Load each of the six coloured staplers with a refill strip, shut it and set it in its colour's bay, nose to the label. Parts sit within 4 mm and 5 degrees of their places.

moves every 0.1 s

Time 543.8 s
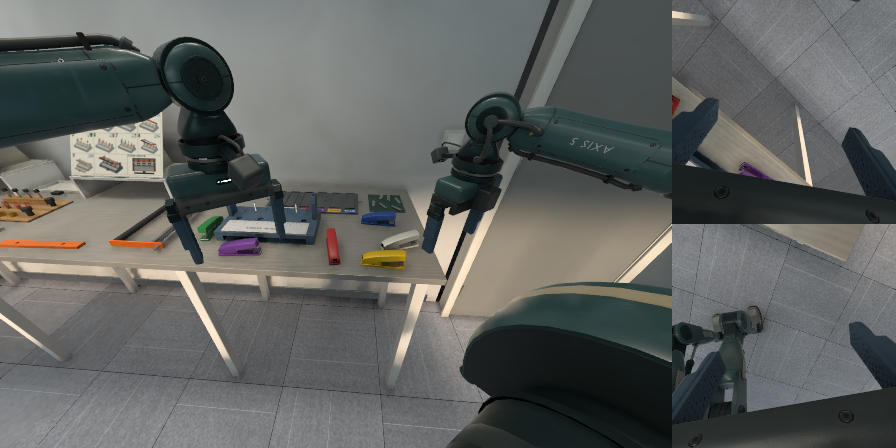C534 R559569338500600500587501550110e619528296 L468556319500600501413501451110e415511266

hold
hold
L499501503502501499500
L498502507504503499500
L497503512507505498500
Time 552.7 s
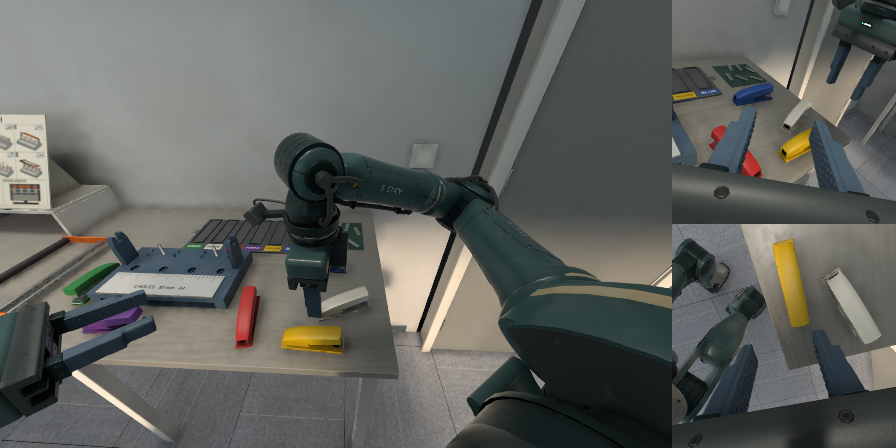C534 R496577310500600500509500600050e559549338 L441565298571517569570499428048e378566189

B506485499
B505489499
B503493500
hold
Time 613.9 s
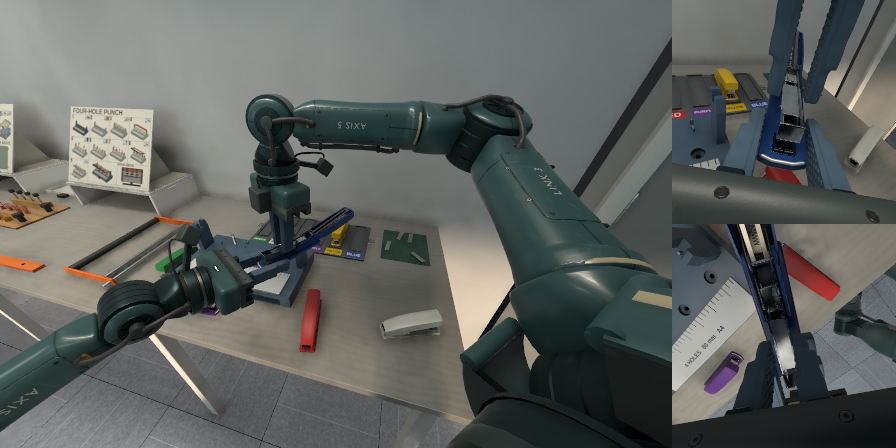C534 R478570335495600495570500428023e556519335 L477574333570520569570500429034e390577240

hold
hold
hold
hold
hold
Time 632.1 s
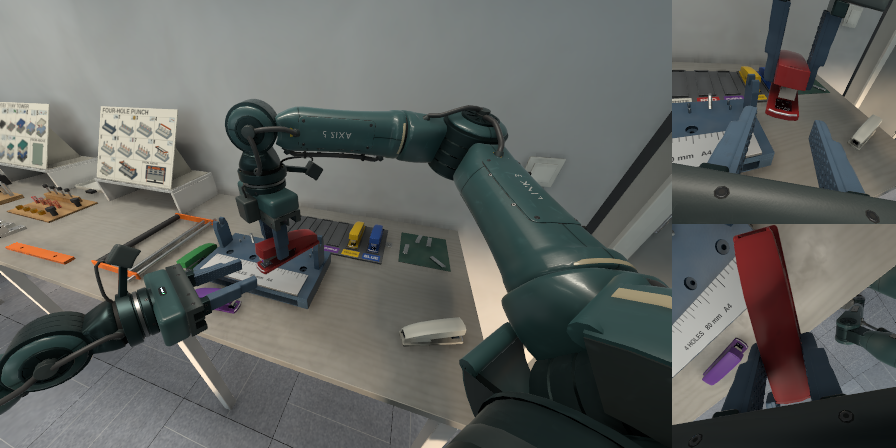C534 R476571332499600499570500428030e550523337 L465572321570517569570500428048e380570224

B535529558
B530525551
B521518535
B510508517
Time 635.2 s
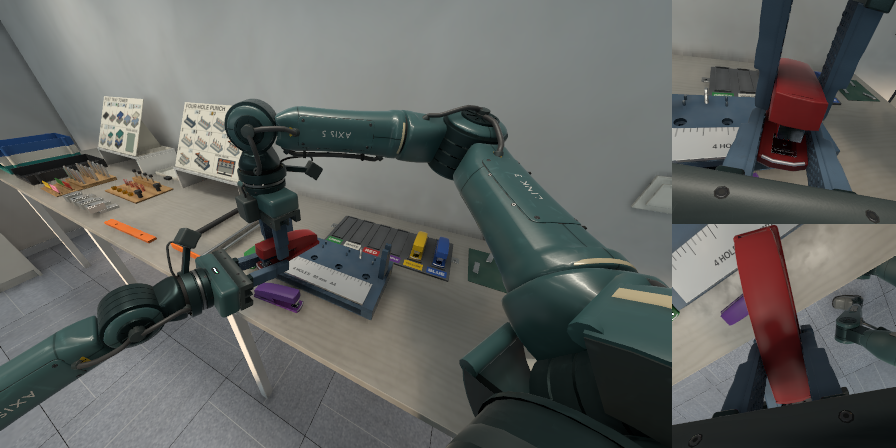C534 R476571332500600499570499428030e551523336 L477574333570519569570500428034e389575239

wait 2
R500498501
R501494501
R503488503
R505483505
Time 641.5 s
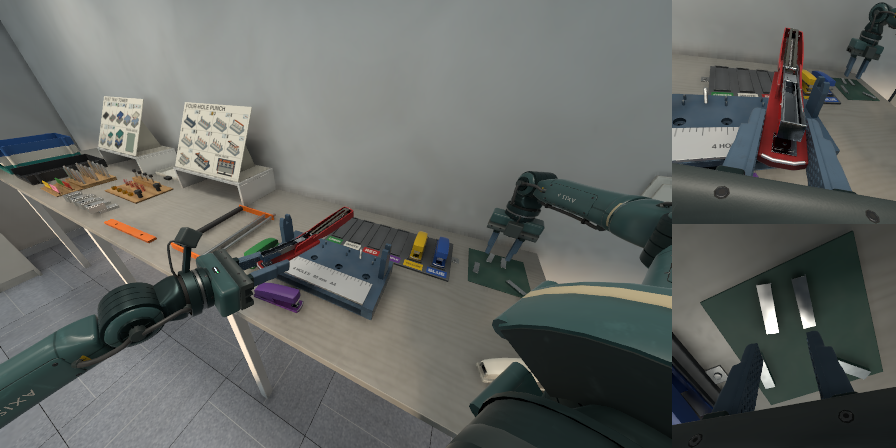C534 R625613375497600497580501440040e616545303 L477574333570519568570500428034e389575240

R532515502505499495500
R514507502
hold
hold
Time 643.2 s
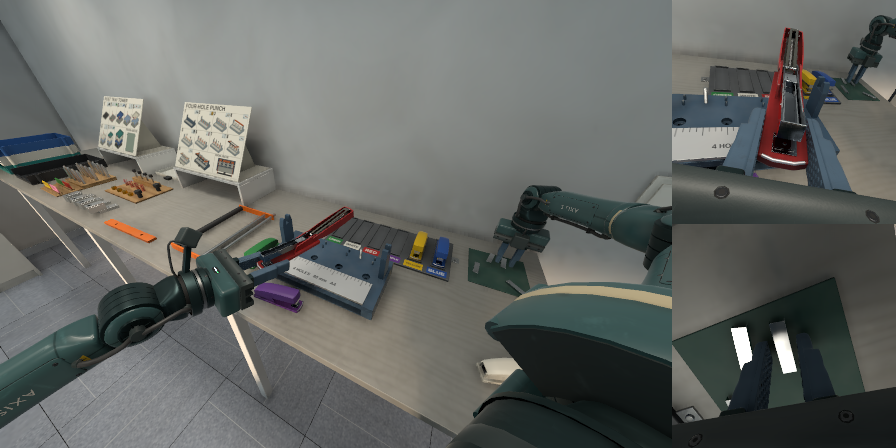C534 R631620376502600502582500442023e617545303 L477574333570519568570500428034e389575240

hold
hold
hold
hold
R500501500500499500500
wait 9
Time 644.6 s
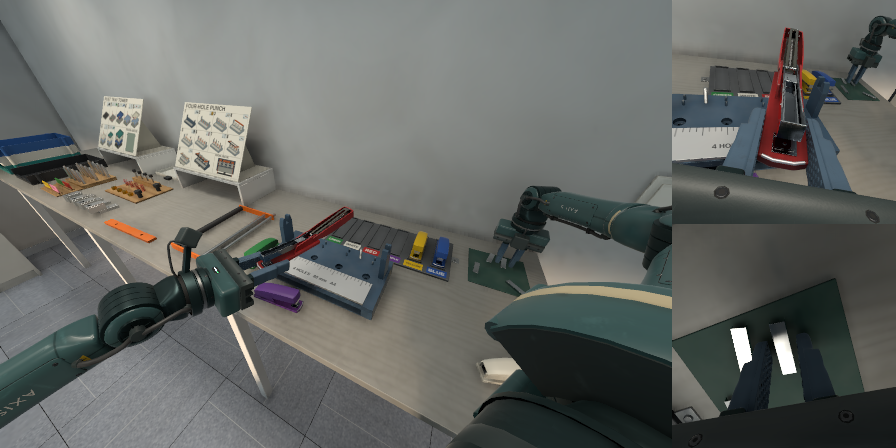C534 R631620376502600502582500443023e616545303 L477574333570519568570500428034e389575240

R500500499501500500484
hold
hold
hold
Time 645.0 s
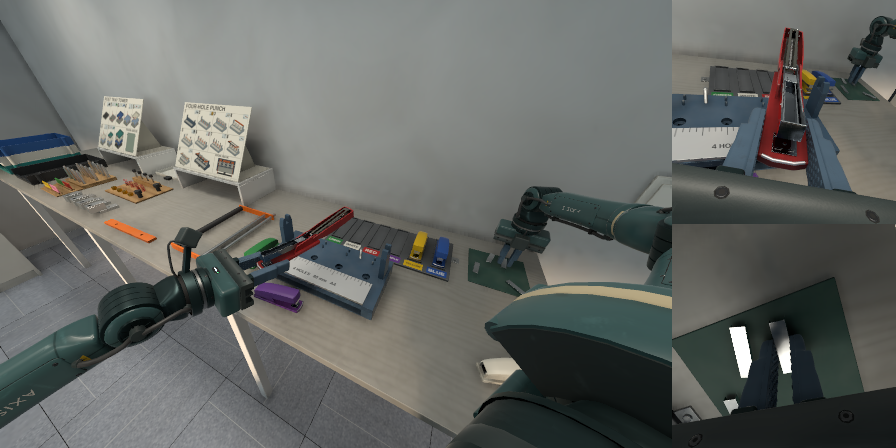C534 R631620375502600503582500443012e617545303 L477574333570519568570500428034e389575240

hold
R500500501500500500495
R495493499
R487482496499501499500
R475474492498501499500
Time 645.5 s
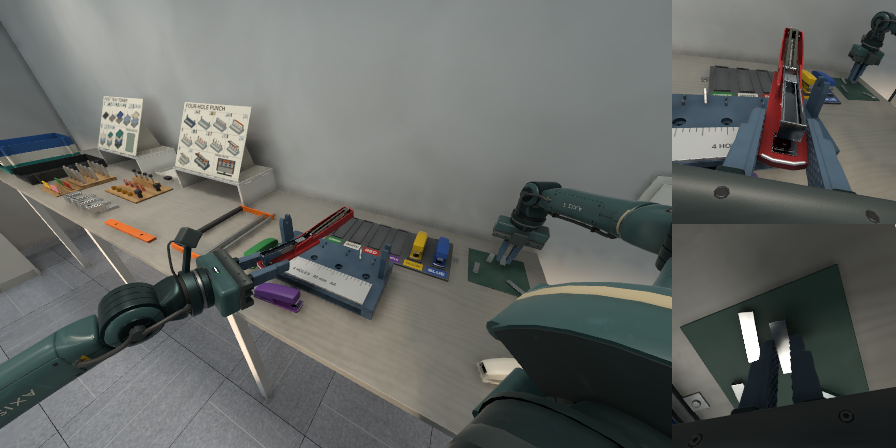C534 R627615374503600502582499442012e618544301 L477574333570519568570500428034e389575240

R463474489498501499500
R455476487497502499500e506501490 Le500500500
R453478486497502499500
R453477487497502499500
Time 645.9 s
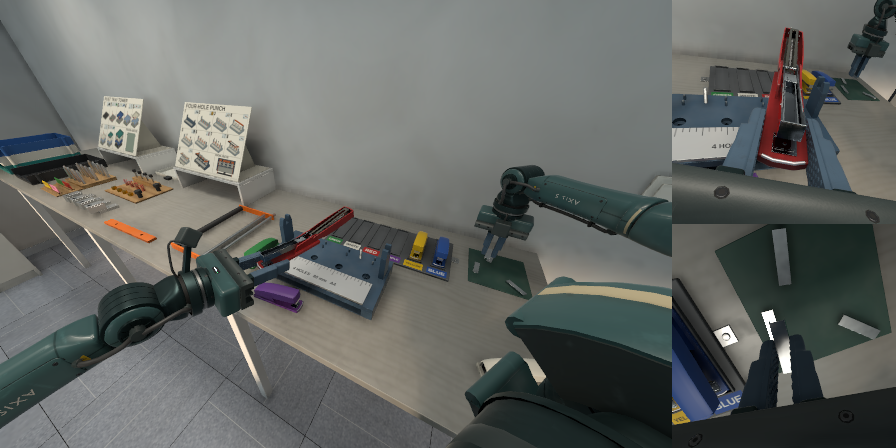C534 R608605369504600499580496441012e620544296 L477574333570519568570500428034e389575240

R454478486497502499500
R452478487497501499500
R452478487497501499500
R452477487498502500500
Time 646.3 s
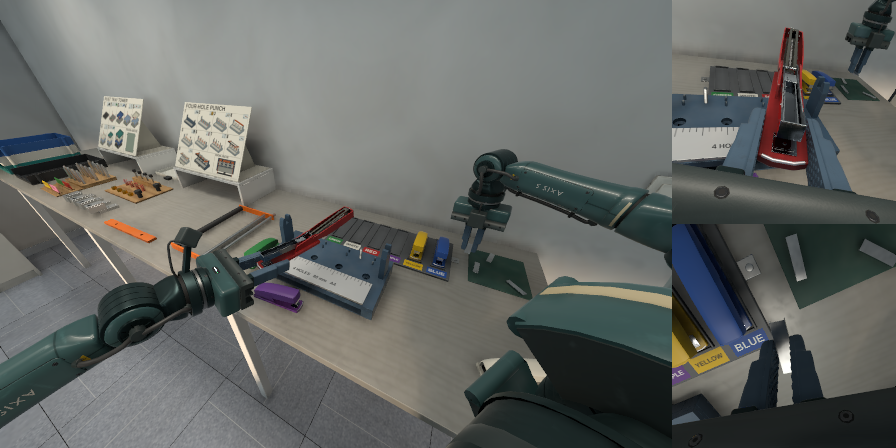C534 R588595364506600495579493439012e619543299 L477574333570519568570500428034e389574240

R453477487500502501500
R453478488502502503500
R452479488502501504500
R451478488502501505500
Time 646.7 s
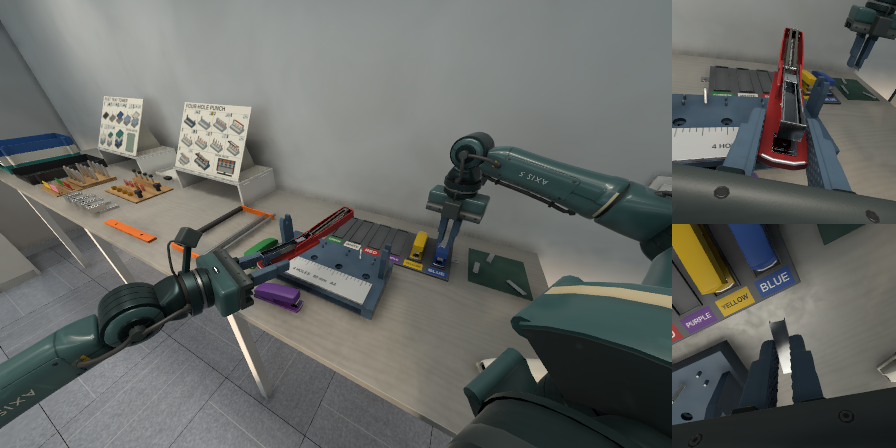C534 R567586359502600498578497437012e616543303 L477574333570519568570500428034e389574240

R451477488502502506500
R451478488501502507500
R452478488499501506500
R452478487497501504500e478492524
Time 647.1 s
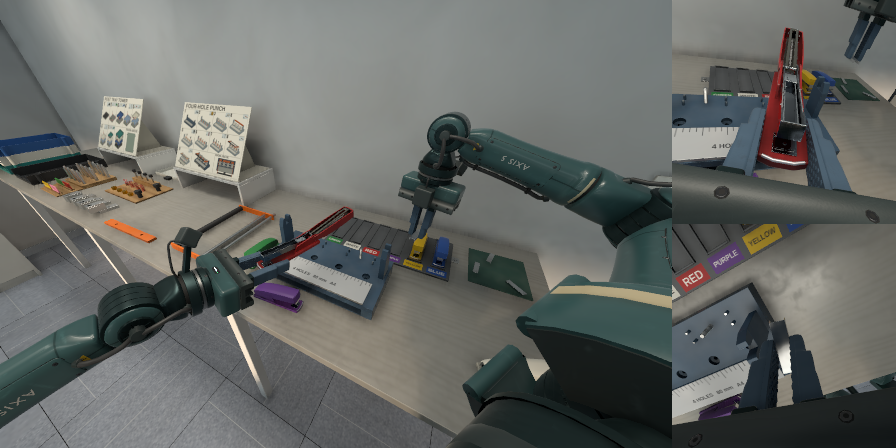C534 R547576354493600498576504435012e611542311 L477574333570519568570500428034e389575240

R452477487496502502500e474489527
R453477486495502501500
R453478486494501500500
R453478486495501500500
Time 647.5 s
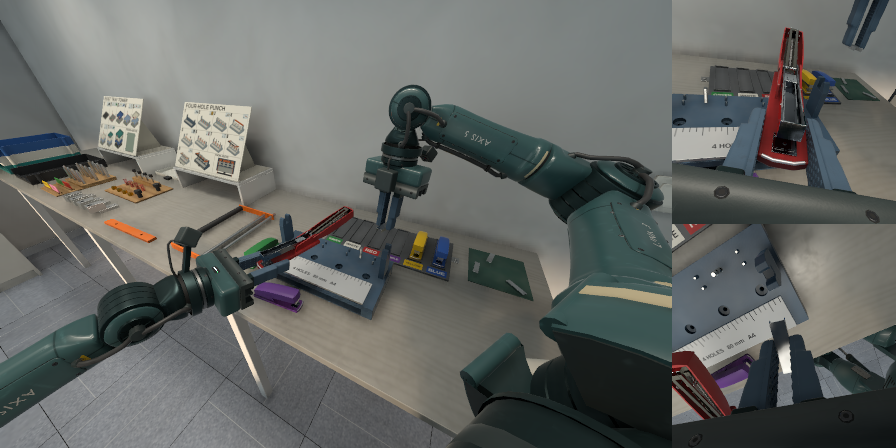C534 R526566348493599491574500433012e598537323 L477574333570519568570500428034e389574240

R452477486495501500500
R452480486495501500500
R451487486495501500500
R450494486495502499500e458484514
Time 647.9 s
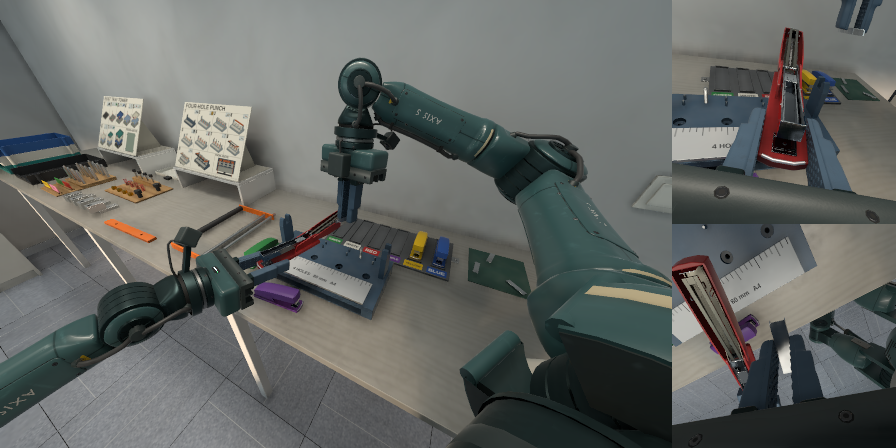C534 R506559342493598484573494432012e580533333 L477574333570519568570500428034e389574240

R449500486495502497500e455480511
R450504486495501493500e448482509
R451506485496500489500e440479505
R457510487497500487500e442477499
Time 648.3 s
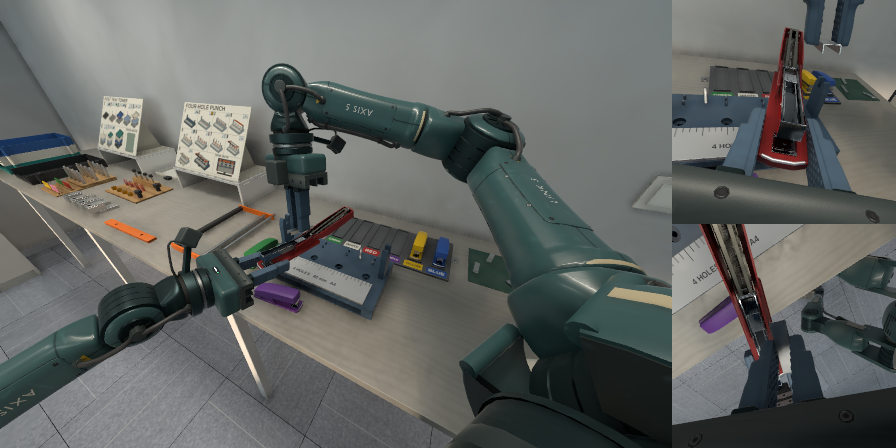C534 R485561335506597478570480432012e558524336 L477575333570519568570500428034e389575240

R468516490499500490500e456486497
R481517494499500495500e474497498
Re490502500
R499502500500500500500
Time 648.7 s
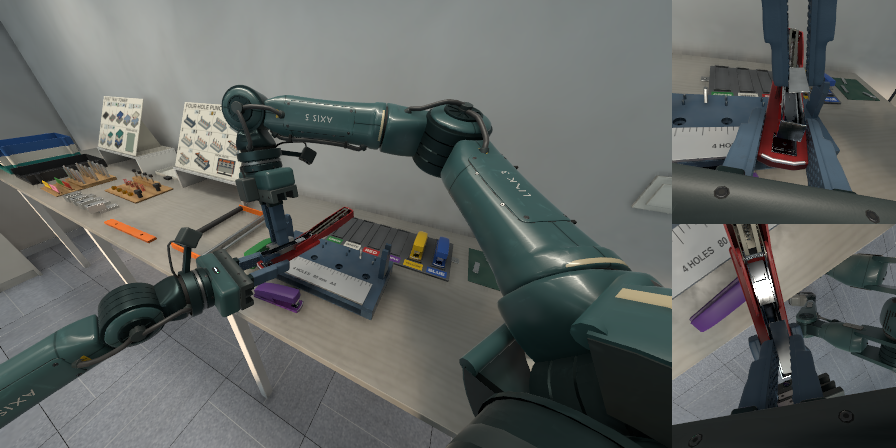C534 R478566334513596476568474432012e545521336 L477574333570519568570500428034e389575240

hold
hold
hold
R502502502
R503504503499500500500
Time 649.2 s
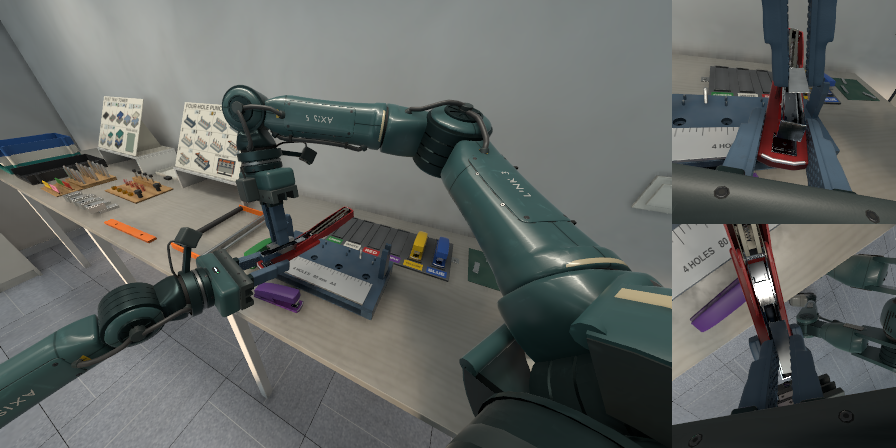C534 R478567334513596477568474432012e545521336 L477574333570519568570500428034e389575240

R503506502
R501506501
R500504500
R499503500
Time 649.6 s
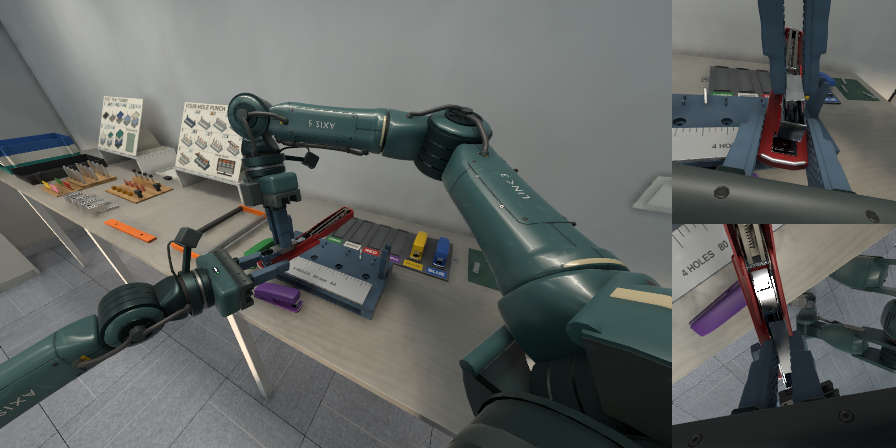C534 R479569334513596476568474432012e546523336 L477574333570519568570500428034e389575240

R498502501
R497501502500500501500
R498501501505500506500
R499501500510501511500
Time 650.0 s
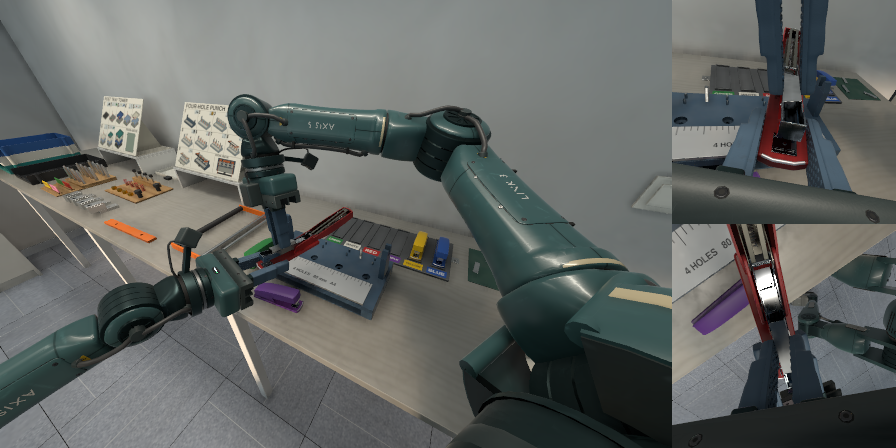C534 R478569335510597478569477432012e547523336 L476575333570520569570500429034e389574240

R500501500513502513500
R500501500512502511500
R500501500507501507500
R501501500
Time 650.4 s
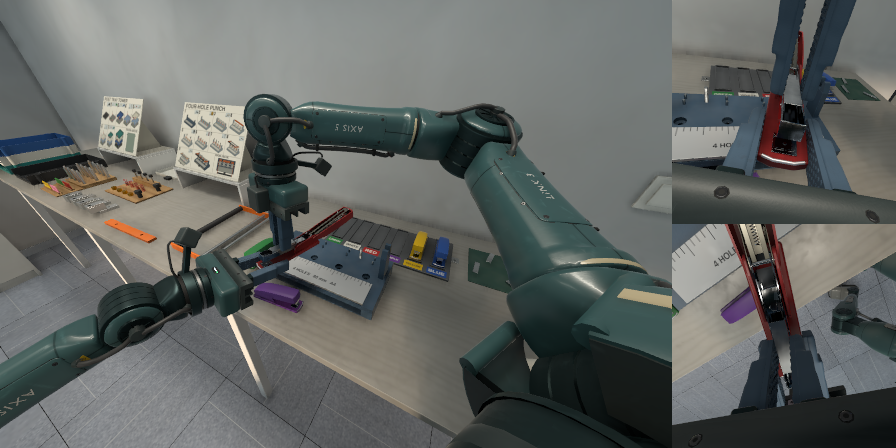C534 R478570335495600493570499428012e556522336 L477575333570520568570500428034e389574240

hold
R500501500
hold
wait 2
R500501500501500500534
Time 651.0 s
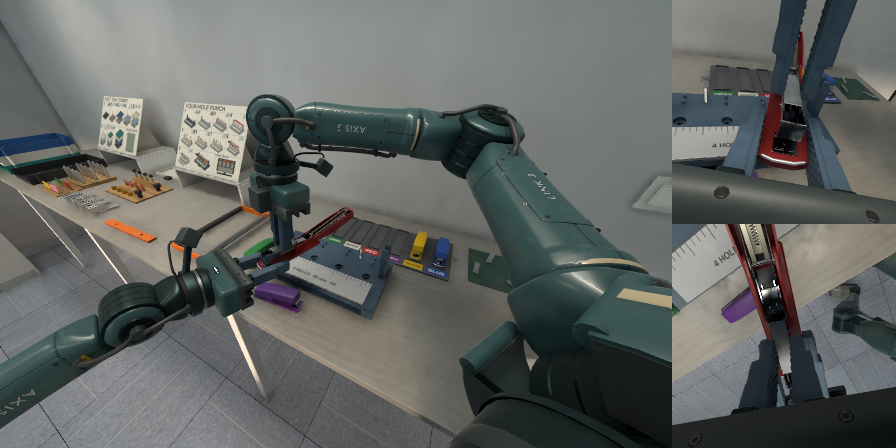C534 R478570335494600493570499428012e556522336 L477575333570520568570500428034e389575240

hold
hold
hold
hold
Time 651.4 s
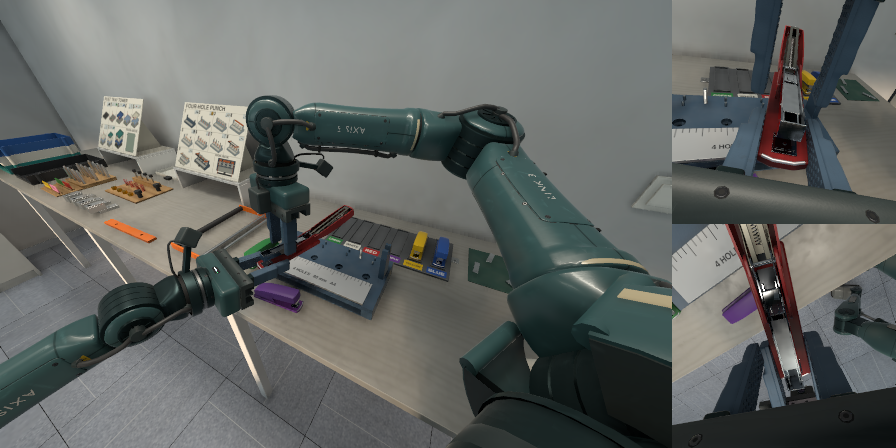C534 R478570335494600494570500428043e556522336 L477574333570519568570500428034e389575240

hold
hold
hold
R504498504
R512496511500500499500
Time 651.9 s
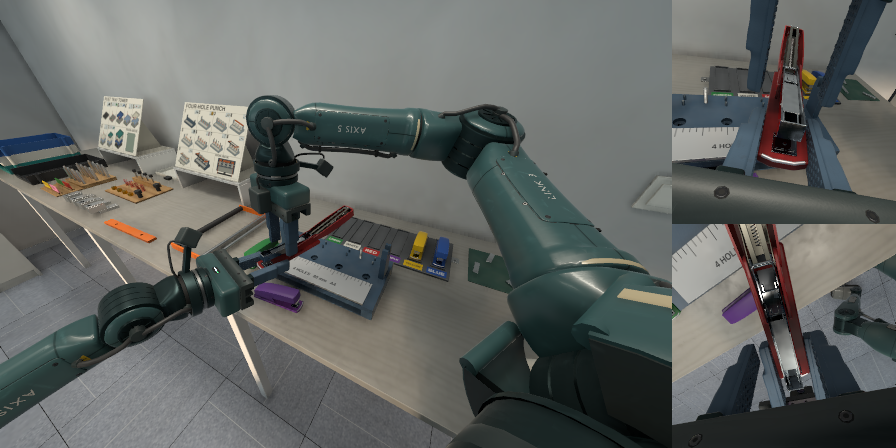C534 R479570335495600494570500428046e557522336 L477574333570519568570500428034e389575240

R521497520501500499500
R527502527502500498500e522500497
R531506531502500498500e523503497
R532507532502500498500
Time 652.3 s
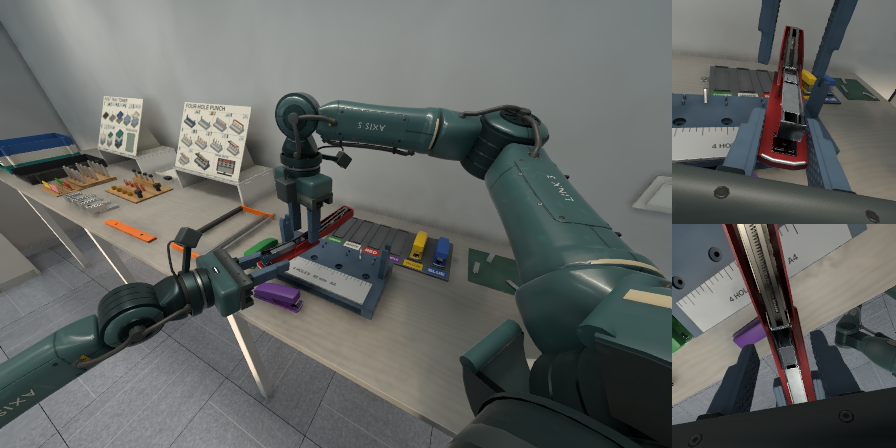C534 R489570346497600496570500428046e565523335 L477574333570519568570500428034e389575240

R532508530502500498500
R529508527502500498500
R524508524
R520508520
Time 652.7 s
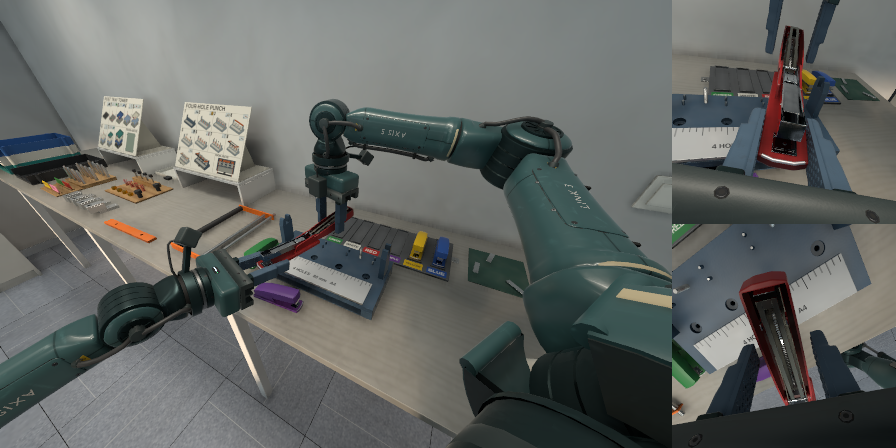C534 R502573358499600498570500429046e573527334 L477574333570519568570500428034e389574240

R514506514
hold
hold
hold
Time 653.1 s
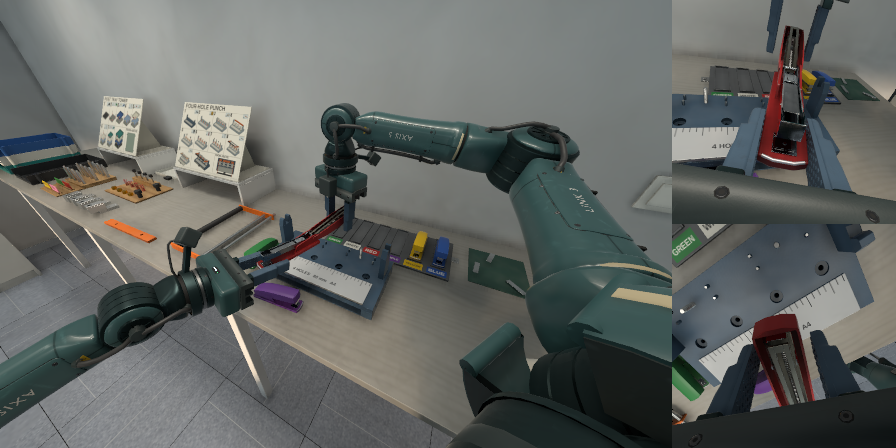C534 R505575361499600499570500428046e575528334 L477574333570519568570500428034e389574240

R500500500
hold
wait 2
R500498499500500500481
R500496498
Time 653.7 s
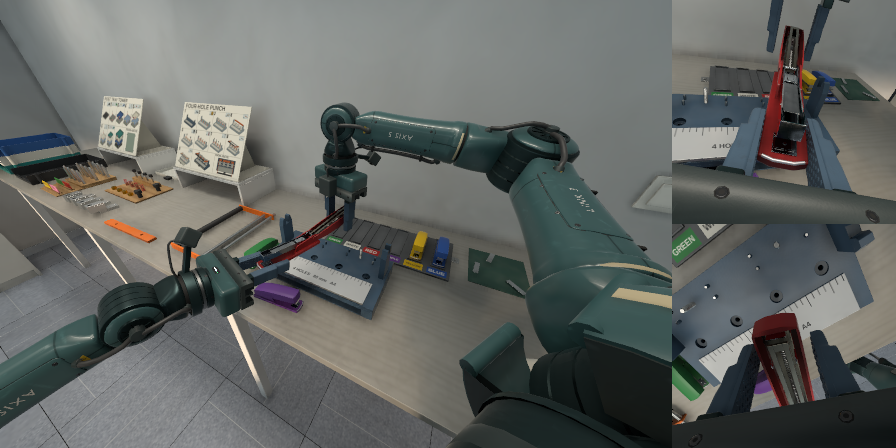C534 R505574361499600499570500429042e575528334 L477574333570519568570500428034e389574240

hold
hold
R500496500
R499491500
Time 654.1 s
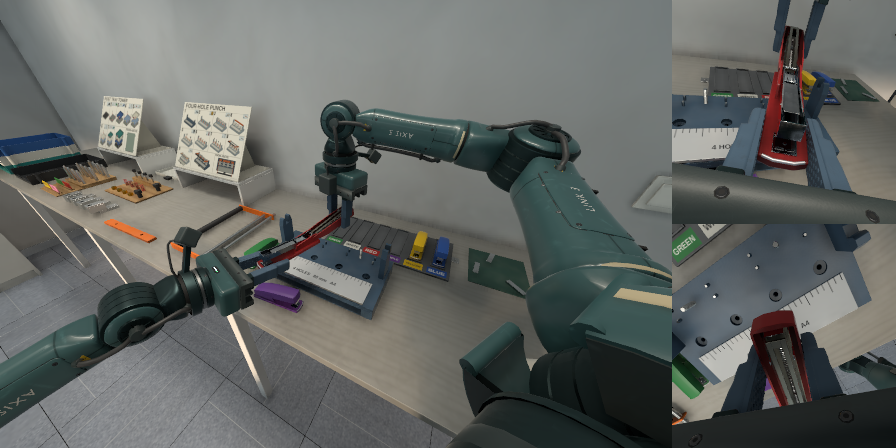C534 R505573361499600499570500429031e575527334 L477574333570519569570500428034e389574240

R498486498500500499496
R496482496
R494478494
R491477492e492487499
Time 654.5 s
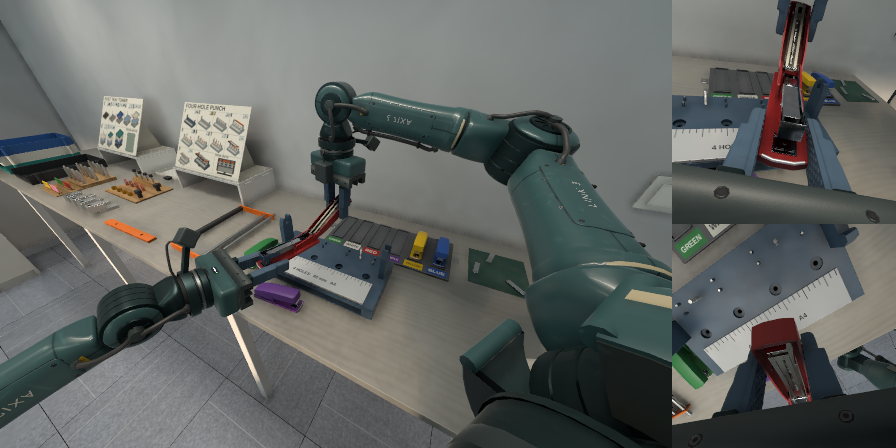C534 R504565359501600499570499429030e573524334 L477574333570518569570500428034e389575240

R489478489
R487481487500500501507
R485483485499500501506
R484486484499500501500
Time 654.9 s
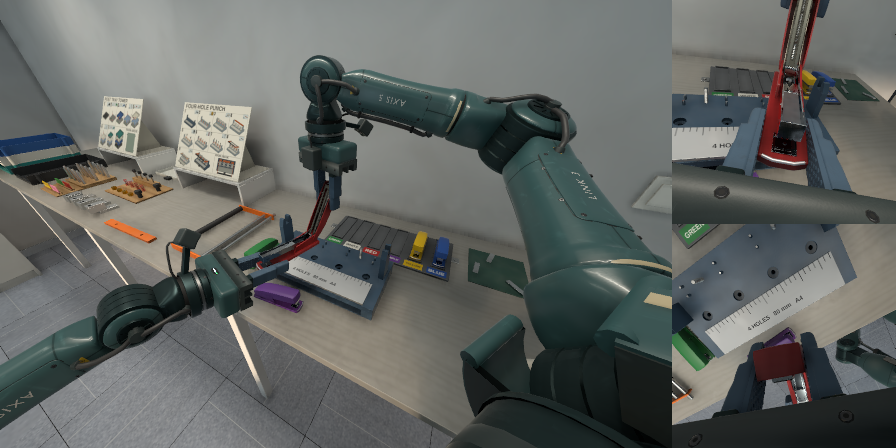C534 R499558354501600500570499428031e569520333 L476574333570519569570500429034e389575239

R482489482
R481492481
R481496481
R480499481
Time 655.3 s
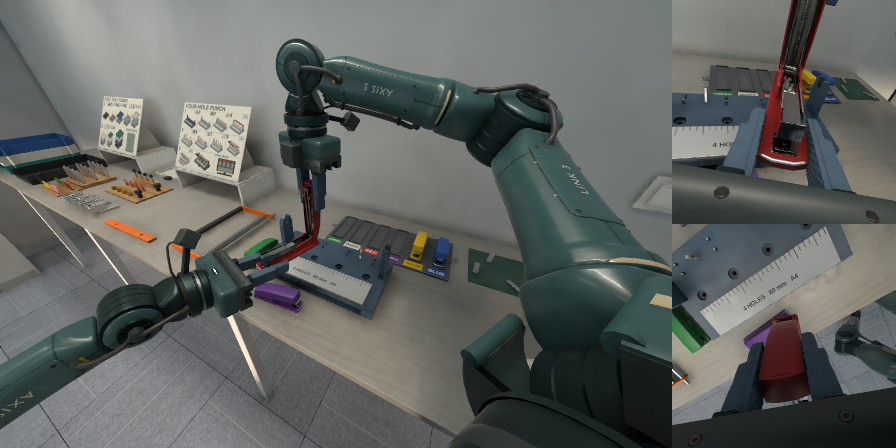C534 R491555347501600500570500428031e564517333 L476575333570520568570500428034e389575239

R480503481
R481506481
R482510482
R483513483e489500501
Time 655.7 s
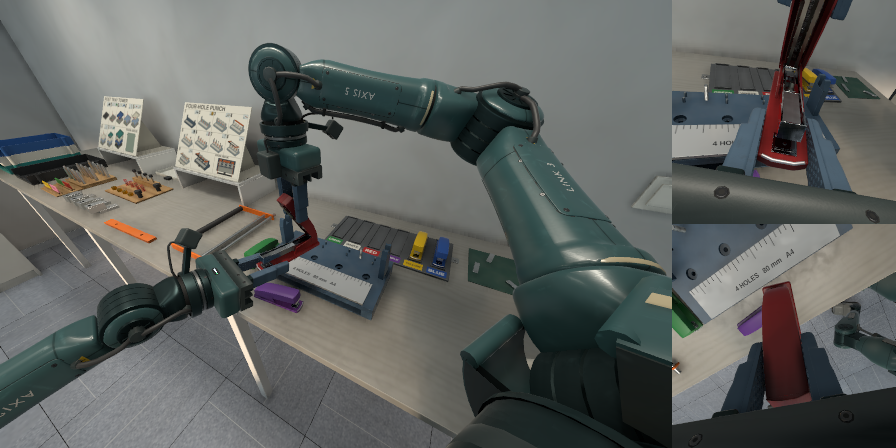C534 R483557340500600500570500428030e558516334 L476575333570520568570500428034e389575240

R484516484
R486517486
R489519488
R491519491
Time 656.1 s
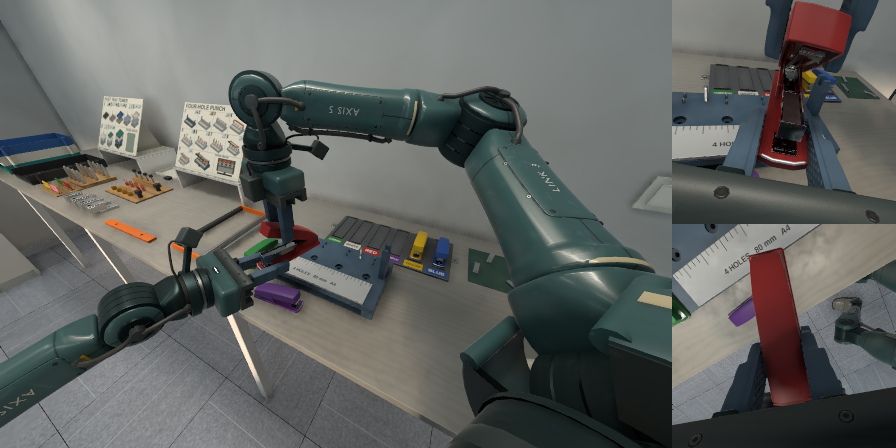C534 R478564334500600500570500428031e553517335 L477575333570520568570500428034e389574240

R494517494
R496514496
R497512497
R498511498
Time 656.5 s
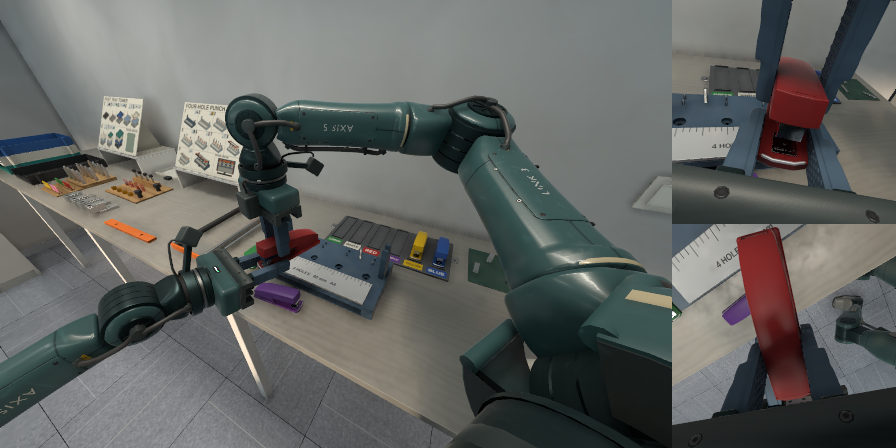C534 R476570333500600499570500428031e552520336 L477574333570520568570500428034e389574240

hold
R500503500
hold
hold
hold
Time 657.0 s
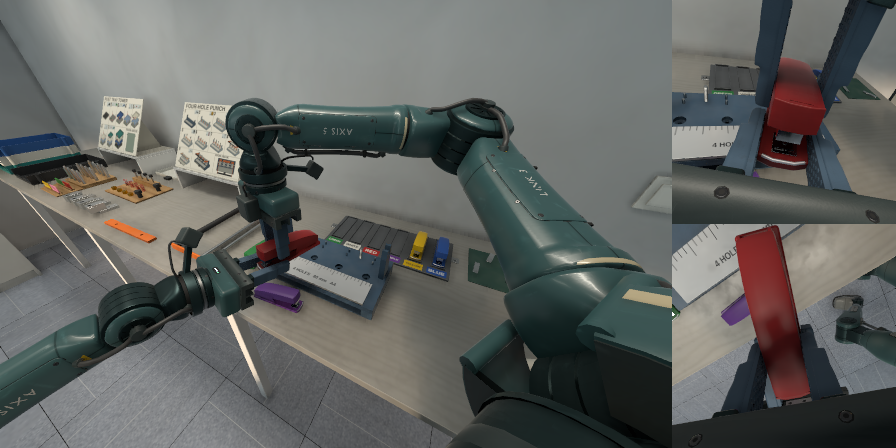C534 R476571332500600499570500428030e551520336 L477575333570520568570500428034e389574240

R500501500500500500490 L500498499501500499514
hold
hold
hold
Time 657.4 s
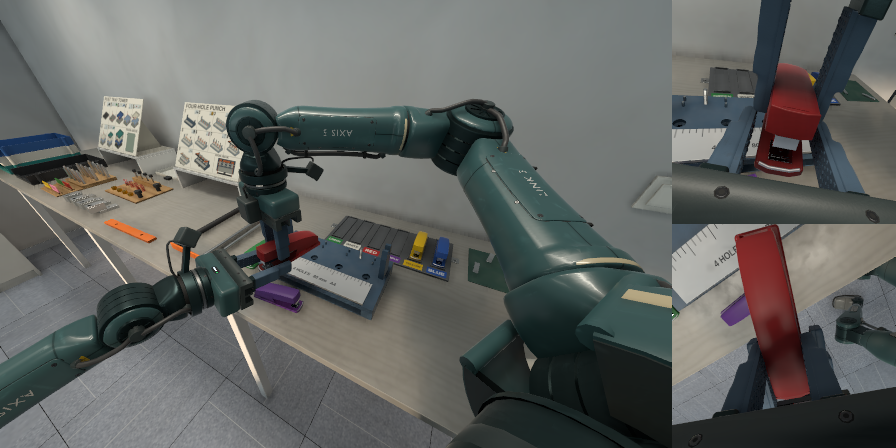C534 R476571332500600499570499428030e551520336 L477574333570519569570500428048e389575240

R506498505 L494500494
R515497514 L483497484
R523497523500499500500 L473494474499500501500
R528499529500498499500 L467493467
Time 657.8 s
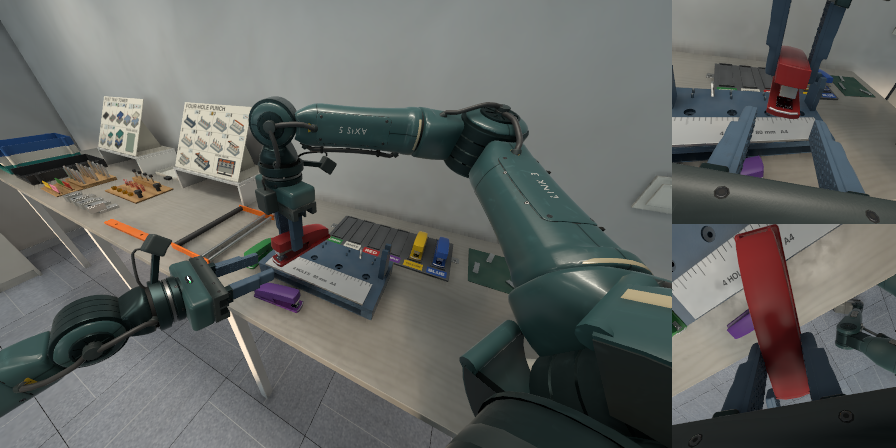C534 R483571339500600499571499429030e557522336 L469572325570520569570500429048e384571232

R531501532500497499500e526504498 L464493464500500500500
R533504535501496499500e527505497 L462493464501500499500
R534505537501495500500e525507497 L463493464501500499500
R535506538500495500500e523509497 L463494464501500499500
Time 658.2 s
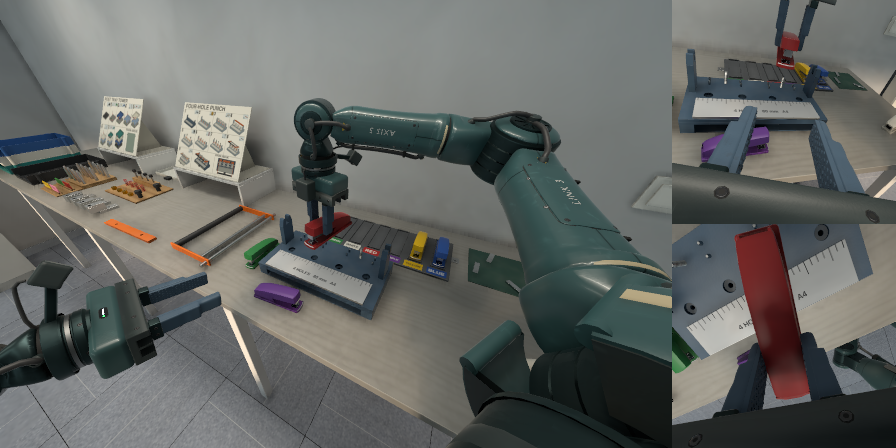C534 R497573355500600499575500434030e568524335 L453569309570519569570500429048e377566210

R535506538501495500500e522508496 L466494466
R535506537501495499500 L469495469
R534506537501495499500 L478496478
R534507538500495500500 L489498490
